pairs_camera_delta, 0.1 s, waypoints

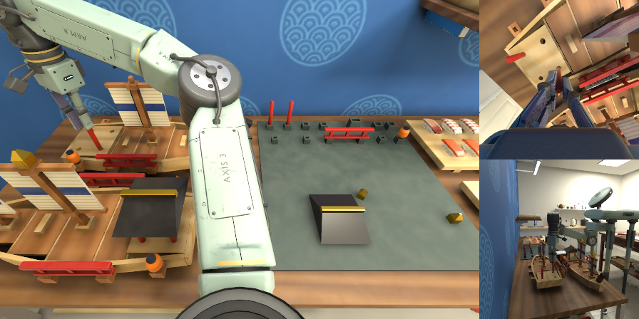R -374 -93 551, -1 70 72, 86 37 -34, 9. Base. Head 0 46. Camera 491, 0 -70 -72

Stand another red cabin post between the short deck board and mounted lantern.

position x=+0 y=+5 z=+7 rotation rx=+0.0 ry=+0.1 rz=+0.2 grip=-9 | base forward=+0 left=+0 turn_left=+0.0 | head pan=+0.7 tilt=-0.2
